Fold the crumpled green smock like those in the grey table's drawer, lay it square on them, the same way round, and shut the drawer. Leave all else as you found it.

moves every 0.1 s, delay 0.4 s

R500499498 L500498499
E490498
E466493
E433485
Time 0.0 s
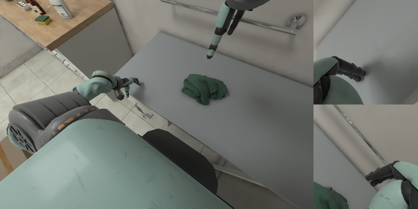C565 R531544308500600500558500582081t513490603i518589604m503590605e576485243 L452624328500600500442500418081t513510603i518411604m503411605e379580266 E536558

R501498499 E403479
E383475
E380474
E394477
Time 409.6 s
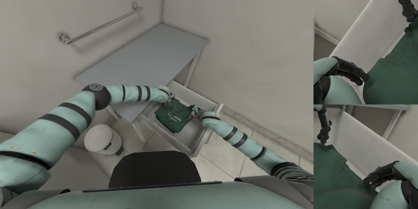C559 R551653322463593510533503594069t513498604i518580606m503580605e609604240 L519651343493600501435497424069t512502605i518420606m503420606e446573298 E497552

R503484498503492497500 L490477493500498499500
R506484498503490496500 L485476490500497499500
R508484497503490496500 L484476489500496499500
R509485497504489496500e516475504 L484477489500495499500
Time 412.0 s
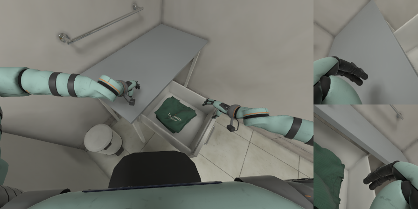C559 R570628313485598516453479586070t513498604i518580606m503580605e633554240 L470610328503600508468509406070t512502605i518419606m503420606e391546287 E497552

hold
hold
hold
R498500499498507499500t500506500i500495500m500494500 L509501500500502501500
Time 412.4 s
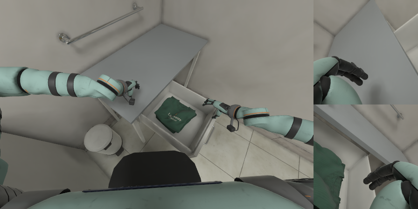C559 R570628313485598515453479586070t513498604i518580606m503580605e632554240 L470610328502600508468508406070t512502605i518419606m503420606e391546287 E497552

R496501499496513499500i500490500 L519503500499504501500
R496501499495515499500t500506500 L522504501499505501500
R496501499495516499500t500506500i500496499m500495500 L521504501499505501500
R496501499496516499500i500500499m500499500 L521503501499505501500
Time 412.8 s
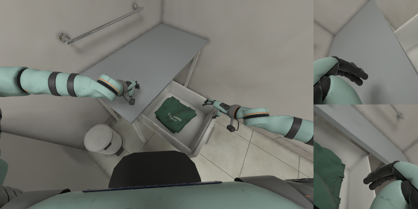C559 R570628313485598515455480587070t513498604i518580606m503580605e633554240 L470610328502600508468508406070t512502605i518419606m503420606e391546287 E497552

R496501499496516499500t500512500i500495500m500496500 L521503500499505501500
R496501499496516499500t500502500i500498500m500499500 L521503500499505501500
R496501499496516499500i500500501m500498500 L521503501499505501500
R496502499495516499500i500502500 L521504501499505501500
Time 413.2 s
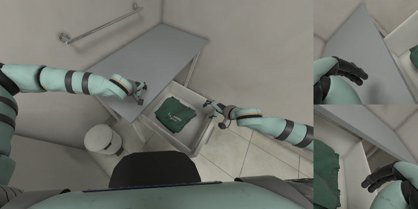C559 R569629313490599510477487596054t513505604i518571605m503573605e631563239 L480612329501600506461506408070t512502605i518419606m503420606e398548292 E497552

R496502499495516499500 L521504500499505501500
R496502499496515499500 L521503500499505501500e520501508
R496501499496515498500 L521503501499505501500e521501507
R496501499495516498500 L521503501499505501500e520503506
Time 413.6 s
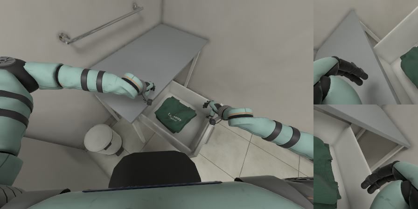C559 R568631313493600506501494600049t513510604i518570605m503571605e629573240 L490614330499600504453503412070t512502605i518419606m503420606e407550297 E497552

R496502499495515499500 L521504501500505500500e519504505
R498505499496512499500 L517510504500505500500
R500508499497510499500 L513516508499504500500
R499510500498508499500 L512519510499503500500
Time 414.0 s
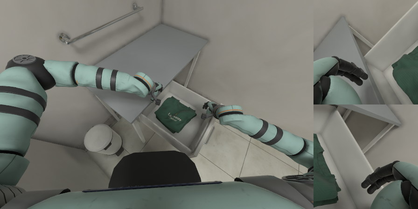C559 R566632313495600500525501597050t513508604i518570605m503571605e623584244 L500617330497600502447500415070t512502605i518419606m503420606e416551301 E497552

R499510500498508499500 L511519510500503500500
R500509499498508499500e492509504 L511519510500503500500
R500509499498508500500e493508504 L511519509500503499500
R499509499498508500500 L511518509500503499500
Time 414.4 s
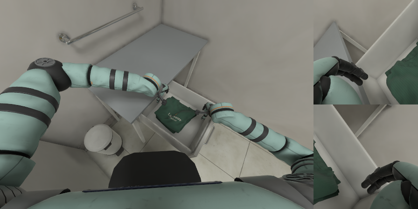C559 R566636312495600495542506590050t513508604i518571605m503571605e618592247 L507623333496600501441498419070t512502605i518419606m503420606e424554302 E497552

R499509499498508499500 L512518510500503500500
R499509500498507499500 L512518510500504500500
R500510500498507499500 L511519510499504500500
R499510499498508500500 L511519510499503500500
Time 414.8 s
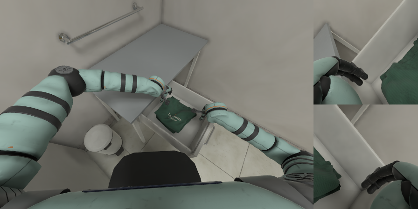C559 R566640312495600492553509584050t513508604i518571605m503571605e614596248 L513632338497600500437498422070t512502605i518419606m503420606e431560302 E497552

R499509499498508500500 L511518508500503500500
R499510499 L506515504
R499512499 L501513501
R499512498500500499500 L499512500
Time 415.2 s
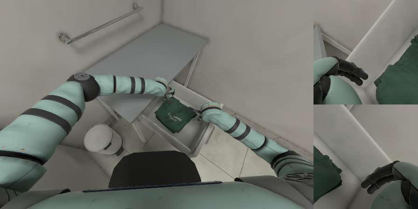C559 R566645312495599490563511577050t513508604i518571605m503571605e610601249 L518641343496600498433496426070t512502605i518419606m503420606e439566301 E497552

R499512499 L499512499
R500512499 L499512499
R500512499 L499512499
R499512499e500499502 L500512498
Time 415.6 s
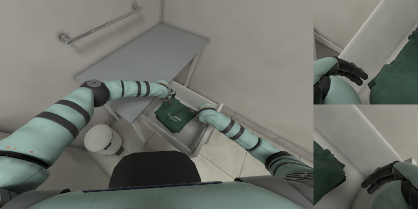C559 R565651312494599488567513573050t513508604i518571605m503571605e607603248 L521649345496600498431496427070t512502605i518419606m503420606e446571299 E497552

R499511499 L499511498
R499508499 L499508498
R499506499 L499505499
R500505499 L499504499
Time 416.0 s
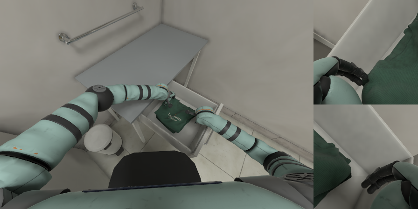C559 R566657312495599488567512573050t513508604i518571605m503571605e606604248 L521655345496600499431496427070t512502605i518419606m503420606e448575297 E497552

R499505499 L499504499
R499505499 L499504499
R500505500 L499504499
R500505499 L499503499
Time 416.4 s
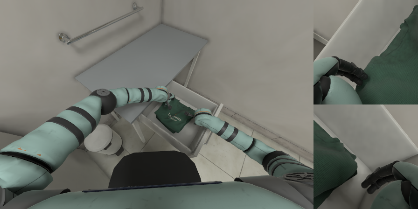C559 R566662312495599488567512573050t513508604i518571605m503571605e606604248 L521659345496600499431496427070t512502605i518419606m503420606e451578296 E497552

R499505499 L499503499
R499505499 L500504498
R499504499 L499504498
R500502499
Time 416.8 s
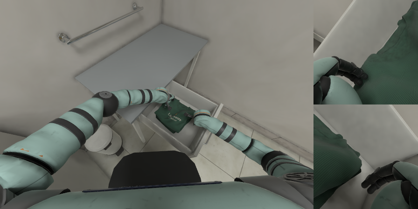C559 R566665312495599488567512573050t513508604i518571605m503571605e605605248 L521662345496600499431496427070t512502605i518419606m503420606e452580294 E497552

hold
L499499499
Lt501500499m500499499
hold
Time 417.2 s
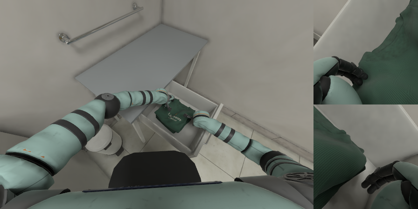C559 R566668312495599488567512573050t513508604i518571605m503571605e604606248 L521664345496600499431496427070t512502605i518419606m503420606e453582293 E497552

hold
R499498500 Lt501500500
hold
R499498500
Lm500499501
Lt501499501
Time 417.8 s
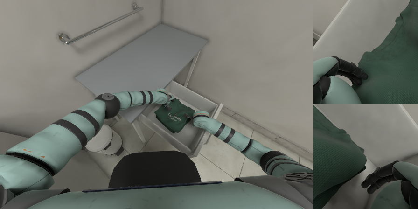C559 R566668312495599488567512573050t513508604i518571605m503571605e604606248 L521664345496600499431496427070t512502604i518419606m503419605e454582293 E497552

hold
Li500501499
hold
R499499500 Lt502499500
R498499502
R496498503 Li500499501
R495498503 L499499498500500499500
R495498503501500501500
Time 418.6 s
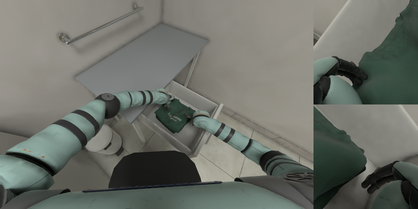C559 R566668313495599488567512573050t513508604i518571605m503571605e604606248 L521664345496600499431496427070t513502605i518420605m503419605e453582293 E497552

R495498503 Lt501500500
R496499503 L500499498
R497499503 L501499497
R496498503 L501499496t500499500
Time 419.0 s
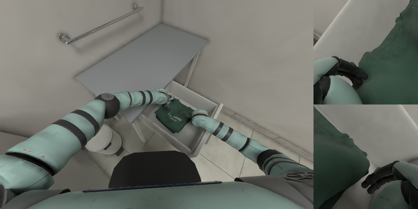C559 R564668314494599488567512573050t513508604i518571605m503571605e603606250 L521664345496600499431497427070t513502605i518419605m503419605e453582293 E497552

R496498502 L501499496e503498501
R497498502 L501499497
R497498502 L502499496t501500500
R497498502 L502499496
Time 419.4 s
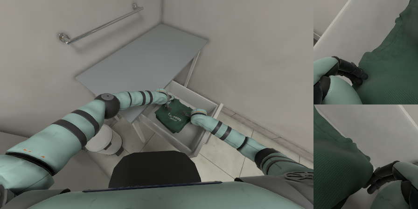C559 R563668316494599489567512573050t513508604i518571605m503571605e602607251 L521664345496600499431497427070t513502605i518419606m503419605e453582293 E497552

R497498502 L502499496
R497498502 L501498497m501500500
R496499502e498499506 L501498497t501500500
R496499502 L501498497
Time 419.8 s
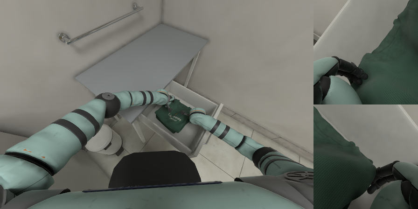C559 R561668317494599489567512573050t513508604i518571605m503571605e600607252 L522664344496600499431497427070t512502604i518419606m503419605e454581294 E497552

R497498502 L501499497m500501499
R497498502 L501499497t501501500
hold
hold
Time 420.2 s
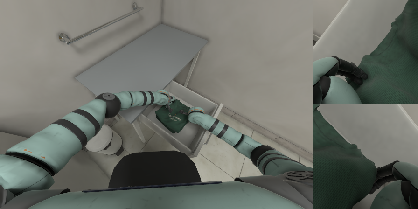C559 R560668318494599489567512573050t513508604i518571605m503571605e600608253 L523664343497600499431497427070t512502604i518419606m504419605e454581293 E497552

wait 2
Lm500499501
Lt502499501
Ri501500500
R499498499t500503500i501497500m500497500 L499498498t502499500
R501498497t500505500i501495500m500495500 L499496498
R503498495 L499494498
R504497494t500510499i500493500 L499492499
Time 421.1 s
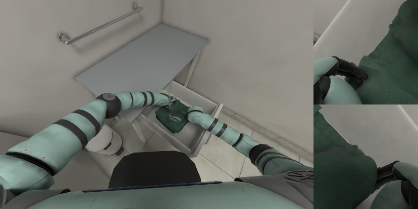C559 R559668319494599489567512573050t513508604i517571605m503571605e599608254 L523664343497600499431497427071t513502605i518419606m504419605e454581293 E497552

R505497494t501520497i499488499m500494499 L499492499
R505498494t500499500i500499500m500500501 L500493498t499500500
R505498494i500503500m500500501 L499493498
R504497494499501499500 L499492499
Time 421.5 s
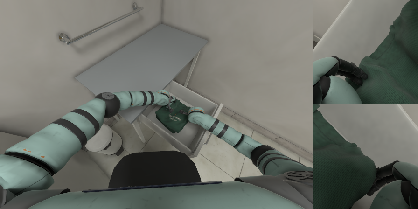C559 R560667318494599489567512573041t513513604i518567605m503567605e600607253 L523663342497600499431497427070t514501605i518419606m504419605e454581294 E497552

R504496495m500501500 L499491499
R502490497500500500500 L498487497
R500482498 L497481495
R500479499 L496479495
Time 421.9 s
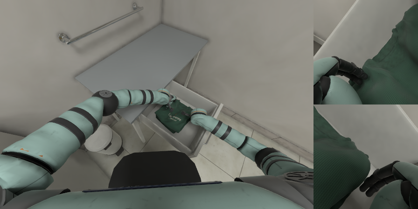C559 R563667315494599489567512573036t513516604i518564605m503565606e602607251 L523660342497600499431497427070t513502604i518419606m504419605e452579295 E497552

R500480500e503496503 L496479495
R499480499e503497504 L497479496
R499479499e502498503 L497479496
R499480499 L497479495
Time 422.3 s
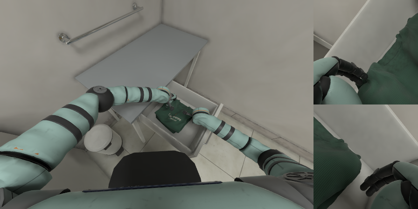C559 R564662314494599488568512573040t513513604i518565605m503566606e603606250 L523654341497600499431497427070t513502604i518419606m504419605e449576297 E497552

R499480499500499500500 L496478495e493484505
R501479499502493500500 L490477492500498500500
R502478499504487500500 L484474489501495500500
R502477499505485500500 L481474488501495500500
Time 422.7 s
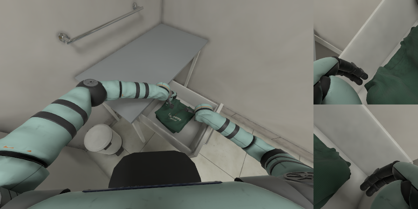C559 R564653314494599488568513573040t513513604i518565605m503566606e605605250 L522645340497600499431497427070t513502604i518419606m504419605e444571299 E497552

R502477500505484501500 L481474488501495500500
R502478499504484501500 L481474488501495500500
R503478499504484501500 L481474488501495500500
R503478499505484501500 L481474488500495500500
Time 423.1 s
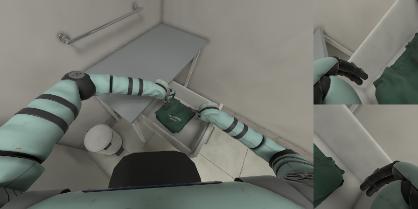C559 R564645315495600492557509582040t513513604i518565605m503566606e609601250 L517635337497600500435498424070t513502604i518419606m504419605e437564302 E497552

R503479499505484501500 L481475489500495500500
R503486498505484500500 L478481492501495499500e479486497
R503492498505484500500 L474489496501494499500e478491495
R503495497504484501500 L472492498501494499500e477494494
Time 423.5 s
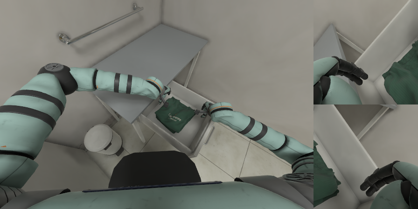C559 R566635315495600498535504594040t513513604i518565605m503566606e618591248 L508624332497600502441500419070t513502604i518419606m504419605e426558302 E497552

R504495497505485501500 L473492498501494499500
R504496497505485501500 L473493497501494499500
R504496496504484501500 L473492497501494499500
R505496496505484501500 L472493497501494499500
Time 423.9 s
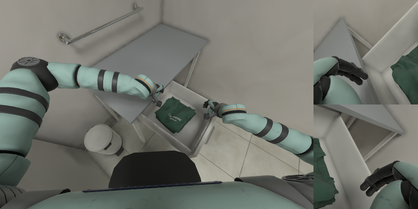C559 R567630315495600504510497599040t513513604i518565605m503566606e625579244 L498617329499600503448502415070t513502604i518419606m504419605e416552301 E497552

R504496497505484501500 L473493498501494498500
R504496497504484501500 L473492498502494498500
R504495497504485501500 L473492498502494499500
R504496497505485501500 L473493497501494499500
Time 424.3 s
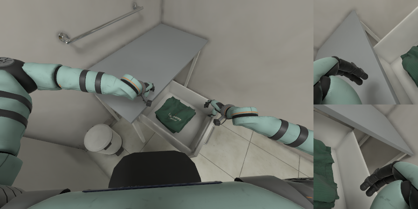C559 R570629313492599509486490599040t513513604i518565605m503566606e630568240 L487614328500600505456505410070t513502604i518419606m504419605e406550297 E497552

R504496498505485501500 L475493497501494499500e482492487
R502497498502491501500 L484495498
hold
R500498499500500500500
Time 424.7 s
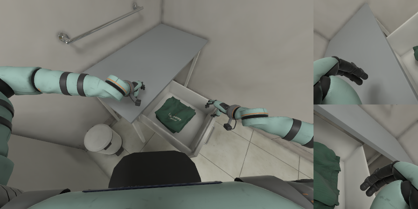C559 R572627313488598514463483591040t513513604i518565605m503566606e632557238 L475611328502600508465508407070t513502604i518419606m504419605e396548291 E497552

R500498499
hold
hold
hold
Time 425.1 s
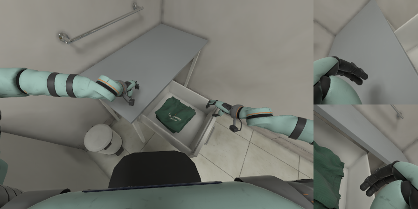C559 R573627313485598515453480586040t513513604i518565605m503566606e633552239 L469610328503600508469509405070t513502604i518419606m504419605e390546287 E497552

R499498498
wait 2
R508500491503497501500
R516500484505495502500
R519500481506494502500
R519501480506494502500
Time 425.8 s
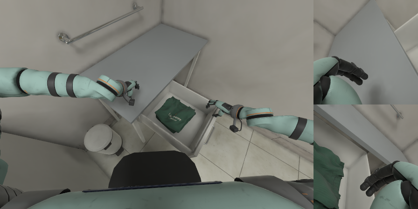C559 R573627312486598515453480586040t513513604i518565605m503566606e633552239 L469610328503600508469509405070t513502604i518419606m504419605e391546287 E497552

R519501481506494501500
R518501482506494501500
R518501482506495502500
R519502482506495502500
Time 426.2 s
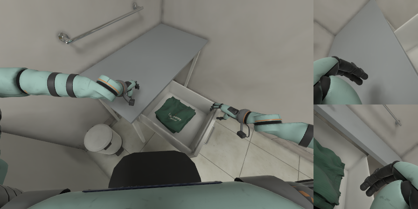C559 R578627307482596520448473581040t513513604i518565605m503566606e633549231 L469610327503600508469509405070t513502604i518419606m504419605e391546287 E497552

R515508482506494503500
R510514483506493505500
R508517485506493506500e496525489
R508518484506493506500e495527489
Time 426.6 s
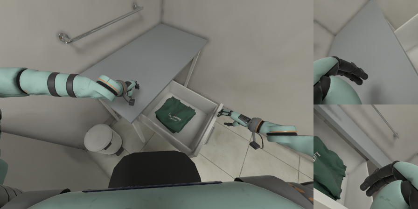C559 R587628300477594527442465574040t513513604i518565605m503566606e633549221 L469610328503600508469509405070t513502604i518419606m504419605e390546287 E497552

R507518484506494506500e495525494
R506518485506494506500
R502519489505494505500
R498521495503496504500
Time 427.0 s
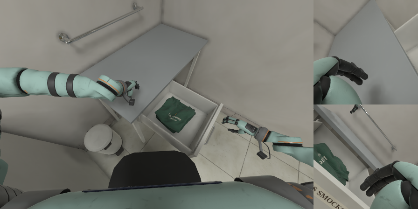C559 R592634293468589533438454564040t513513604i518565605m503566606e632556214 L469610328503600508469509405070t513502604i518419606m504419605e390546287 E497552

R496522497502496503500
R495522496502496503500
R495521496503497503500
R495520497503497503500
